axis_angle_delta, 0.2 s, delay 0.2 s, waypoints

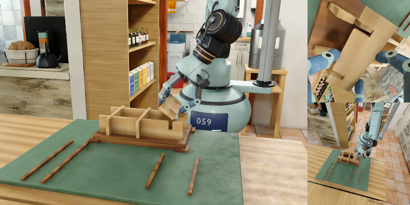R 390 -99 126, 1 -55 -84, -1 -84 55, 63, tips 0 -42 147, 32 20 146, -32 20 146. Base. Camera 1211 52 358, -93 -23 -27, -24 97 0

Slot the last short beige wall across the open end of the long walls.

position: 0.1 0.2 -0.8; rotation: 0.02 0.84 -0.54 0.3; gripper: 4.9; thumb: 0.0 0.7 -0.1; index: -0.2 -0.3 -0.1; middle: 0.2 -0.3 -0.1
base: 0.0 0.0 0.0
